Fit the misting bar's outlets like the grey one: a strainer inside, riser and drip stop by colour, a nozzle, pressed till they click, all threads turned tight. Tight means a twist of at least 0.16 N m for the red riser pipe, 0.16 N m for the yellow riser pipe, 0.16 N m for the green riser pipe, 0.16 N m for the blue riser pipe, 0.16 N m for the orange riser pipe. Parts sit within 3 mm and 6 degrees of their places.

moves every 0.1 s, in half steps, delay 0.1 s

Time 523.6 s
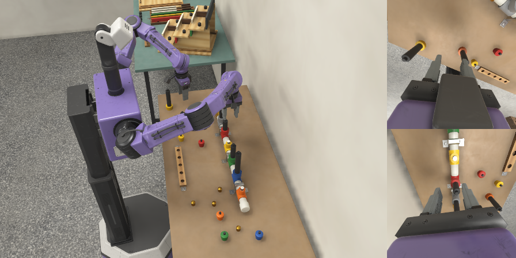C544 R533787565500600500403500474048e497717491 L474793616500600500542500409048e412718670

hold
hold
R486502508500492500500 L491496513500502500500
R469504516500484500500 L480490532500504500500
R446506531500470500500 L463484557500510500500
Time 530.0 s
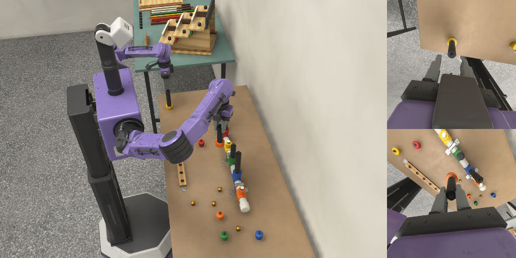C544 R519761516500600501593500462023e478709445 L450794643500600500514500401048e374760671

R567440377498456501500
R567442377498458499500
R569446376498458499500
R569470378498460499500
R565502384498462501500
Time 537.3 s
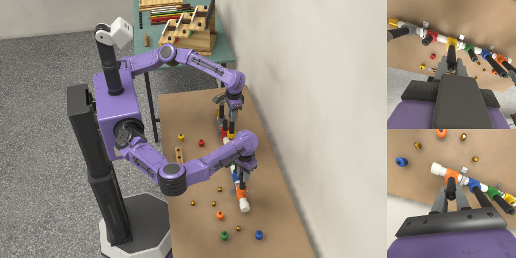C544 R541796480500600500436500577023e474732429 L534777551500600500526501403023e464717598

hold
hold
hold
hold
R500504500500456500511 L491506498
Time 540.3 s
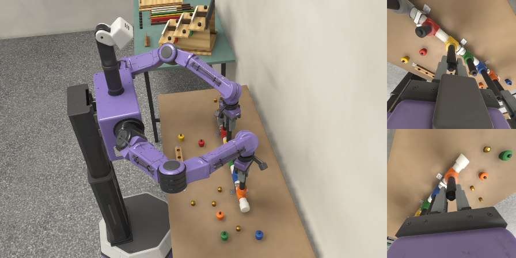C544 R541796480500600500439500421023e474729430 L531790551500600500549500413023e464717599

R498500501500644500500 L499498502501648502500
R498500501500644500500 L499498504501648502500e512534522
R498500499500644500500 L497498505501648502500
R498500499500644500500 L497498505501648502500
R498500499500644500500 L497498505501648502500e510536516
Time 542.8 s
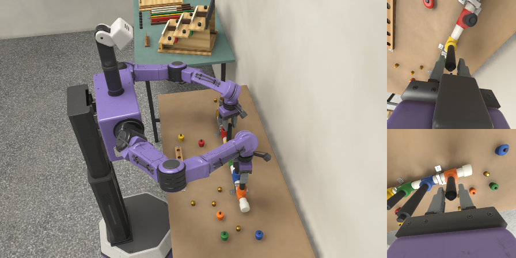C544 R541796480500600500514500401034e474728430 L531790551500600500589500545033e470748608

R500500500500360500500 L498502499500374500500
R500500500500360500500 L500500500500362500500e501470502
R500500500500360500500e500498500 L498498501500360500500
R499498502500380500500 L500498500500360500500
R498500501500422500500 L498500501500360500500
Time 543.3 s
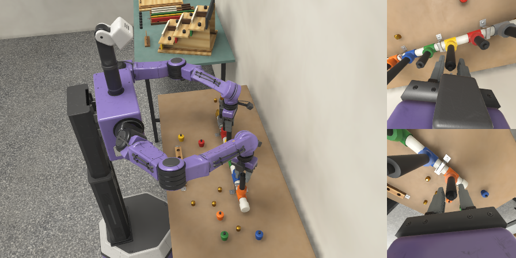C544 R541796480501600500589499455034e474726431 L531791551500600500523500597033e470743608

R500500500500480500466 L500500500500360500500e496470501
R500500500500548500500 L500498500500360500500
R498500501500596500500 L500498500500360500500e497474497
R498500501500626500500 L500498500500360500500
R498500501500636500500 L500500500502360499500
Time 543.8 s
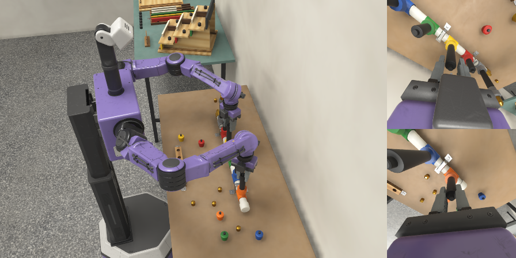C544 R541796480501600500585499448023e474727430 L531791551500600500433499574033e470737608

R498500501500638500500 L498500501502360499500e496472493
R500500500500640500500 L498498501502360499500
R500500500500640500500 L498498501499360498500
R500500500500640500500 L500498500499360498500e494468491
R498500499500640500500 L500500500500360500500
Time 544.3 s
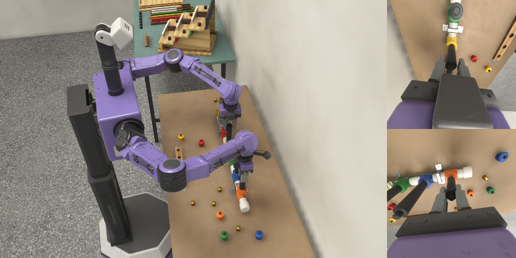C544 R541797480500600499506499400023e474728430 L531791551500600501401500485033e469731607

R499500498502638499500 L500500500500360500500
R499500498502638499500 L500500500500360500500e493472487
R500500500500638500500 L500498500500360500500
R500500500500640500500 L498498501500360500500
R500500500500640500500 L500498500500360500500e490472484
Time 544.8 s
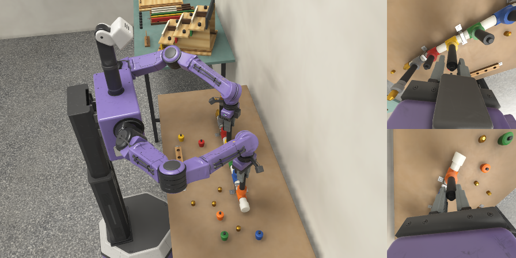C544 R541797480500600500421500438023e474729430 L531791551499600500457500410033e467725604

R498500499500640500500 L500500500500360500500
R498500499500640500500 L500500500500380500500
R498500499500640500500 L500498500502420499500
R498500499500640500500 L498498501500480500466
R498500499500640500500 L498498499500548500500e505512511
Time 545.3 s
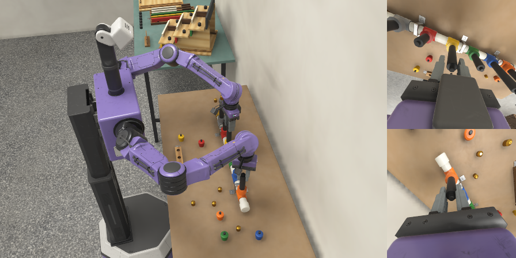C544 R541797480500600500405500530023e474731430 L531791551499600500535501407033e465719600

R498500499500620500500 L498500501500598500500
R498500499500580500500 L499500502500628500500
R498500499500520500511 L499500502500638500500e510530522
R498500499499454498500 L497500503500642500500
R498500501499402498500 L497500505500642500500
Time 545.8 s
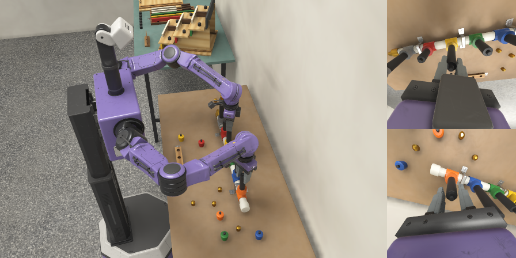C544 R541797480500600501438499578034e474732429 L531791550499600500468500405023e467722603

R499498502500374500500 L499500504500642500500e509534518
R499498502500364500500 L499500504500642500500
R498498501500362500500 L499500504501642502500
R498498501499360498500 L499500504501642502500e507538513
R500498500499360498500 L499500504501644502500
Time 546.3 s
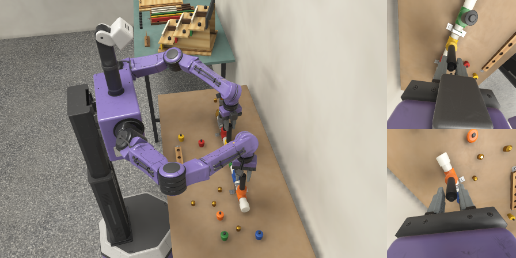C544 R540797480500600501400500504034e474731429 L531791550500600501404500473023e468729606

R501498502498360501500 L499500504501644502500
R501500502498362501500 L500500506501642502500e504534509
R499500502498362501500 L500500506501642502500
R501500502500362500500 L500500506501642502500
R499498502500360500500 L500500506501642502500e505536503
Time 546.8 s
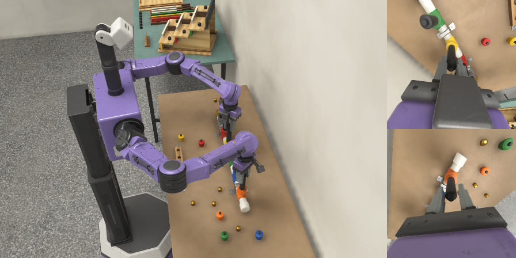C544 R541797480500600500440500420034e474729430 L531791550500600500424500565023e469735608

R500500500500360500500e498500499 L502500506501642502500
R500498500500360500500 L501500504501640502500
R500500500500362500500 L501500504501640502500
R501498502500362500500 L501500504501640502500e499528498
R501500502500360500500 L501500504501642502500
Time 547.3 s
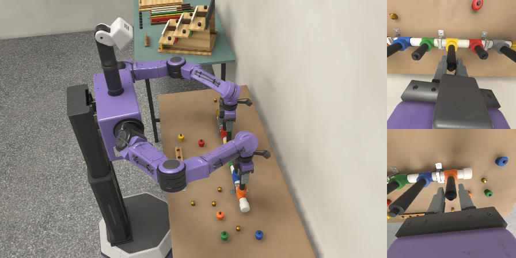C544 R541797480500600500532500405034e474728430 L531791551500600500511500599023e470742609

R501500502500360500500 L501500504502642501500e498534494
R500500500500360500500 L501500504502642501500
R500500500500380500500 L501500504502620501500
R500500500500422500500 L501500504502580501500
R499500502500462500500
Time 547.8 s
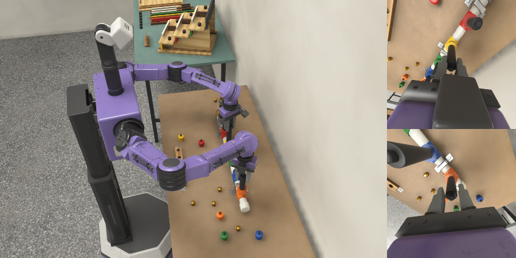C544 R541797480501600500595499469034e474727431 L531791551500600500587500550023e470748608

hold
hold
R500500500
R500498500500504500466 L501500502502494499510
R500500500500538500500 L501500502502460499500e498498501
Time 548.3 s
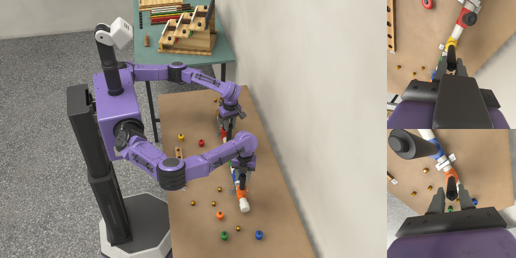C544 R540797480501600500598499479033e474726431 L531791551500600500592500540026e470748608

R498500501500580500500 L498500501500418500500
R498500501500616500500 L498500501500384500500
R500500500500632500500 L498500501500366500500e502472501
R500500500500638500500 L500500500500362500500
R500500500500640500500 L500498500500360500500
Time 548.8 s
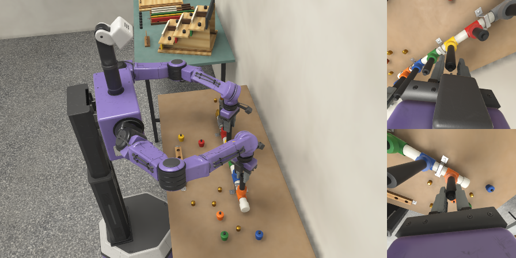C544 R541797480500600500567499426023e474727431 L531791551500600500551500586033e470745608

R500500500500640500500 L501498502500360500500e500472500
R500500500500640500500 L501498502500360500500
R500500500500640500500 L500500500500360500500
R500500500500640500500 L500500500500360500500e498470499
R500500500500640500500 L500500500502360499500
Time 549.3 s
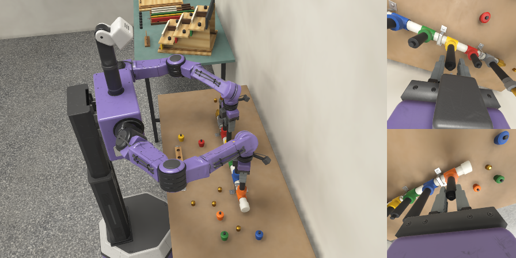C544 R540797480500600500477499403023e474728430 L531791551500600500457500590033e470739608

R500500500500638500500 L498500501502360499500e495472497
R499500498500638500500 L500498500500360500500
R499500498500638500500 L498500501500360500500
R499500498500640500500 L500498500500360500500e496470491
R499500498500640500500 L499498498500360500500
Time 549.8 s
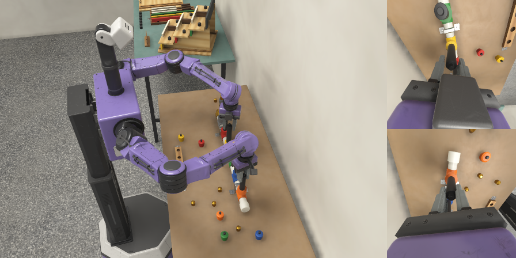C544 R541797480499600500407499463023e475730430 L531791551499600500401499515033e469733607

R499500498500640500500 L499498498500360500500e496476491
R499500498499640498500 L499500498502360499500
R498500499499640498500 L500500500502360499500
R498500499499634498500 L498498501502360499500e492470486
R498500499500600500500 L498498501499360498500
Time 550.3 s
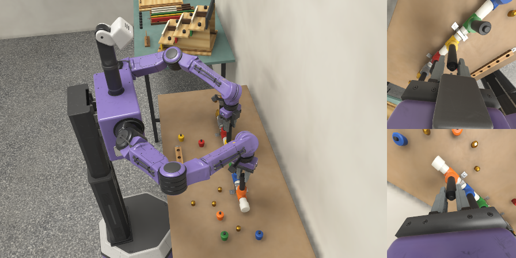C544 R541797480500600500418500557023e475731430 L531791551499600501432500426033e468727605

R498500499500554500511 L498498499499360498500
R498500499500486500500 L498498501499360498500e490470486
R498500499500426500500 L500498500500364500500
R498500499500384500500 L500500500500398500500
R498500499500366500500 L500498500500446500466
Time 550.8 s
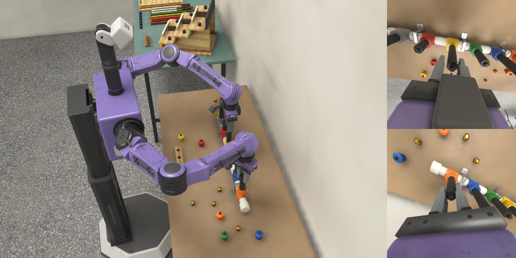C544 R541797480500600500424500565024e475731429 L531791551500600500522500402033e466721602

R498500499500360500500 L499500498500516500500
R498498501499360498500 L499500502500576500500e506516515
R499498502499360498500 L499500502500616500500
R499498502500360500500 L499500502500634500500
R500498500500362500500 L499500502500640500500e510532522
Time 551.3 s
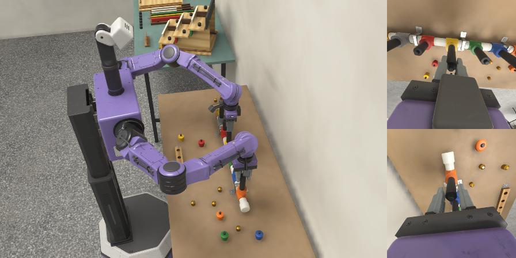C544 R541797480500600500403500475034e474730430 L531791551500600500496500400023e466721602

R498500501498362501500 L499500502500642500500
R501498502499362498500 L499500504501640502500
R499498502500360500500 L499500504501640502500e508536514
R498498501500360500500 L499500504501640502500
R498500501500360500500 L499500504501640502500
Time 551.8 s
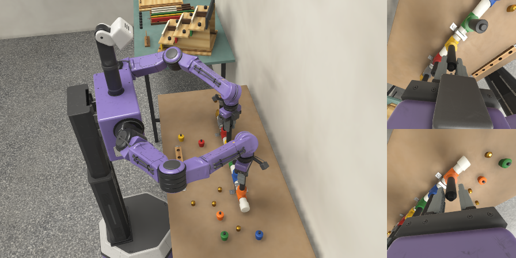C544 R541798480500600500466500406034e474728430 L531791550500600500415500447023e468727605

R500500500500360500500e500500500 L499500504501640502500e505534511
R500500500500362500500 L499500504501640502500
R501498502499362498500 L499500504501640502500
R501498502499362498500 L499500504501642502500e504536507
R499498502499360498500 L499500504501642502500
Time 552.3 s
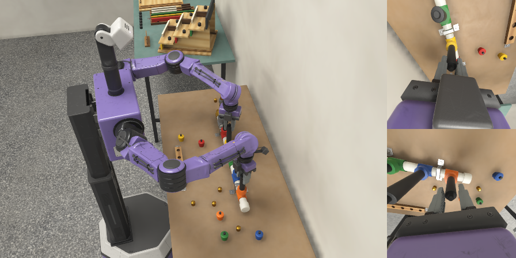C544 R541797480500600500558500419034e474728430 L531792550500600500409500541023e469734608

R501500502498364501500 L499500504501640502500
R498500501498400501500 L499500504501640502500e502532501
R500500500500446500466 L499500504501640502500
R500498500500514500500 L499500504501640502500e503534497
R499500502500570500500 L501500504502640501500
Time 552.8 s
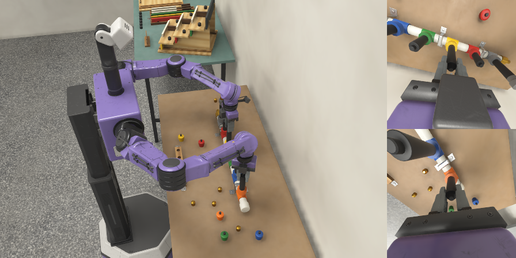C544 R541798480501600500597499476024e474727431 L531792551500600500483500599023e470740609

R499500502500608500500 L501500504502640501500e501532496
R499500502500626500500 L501500504502640501500
R500500500502632499500e499506498 L501500504501640502500e500532494
R500500500502632499500 L501500504501636502500
R500500500502632499500 L501500504500602500500
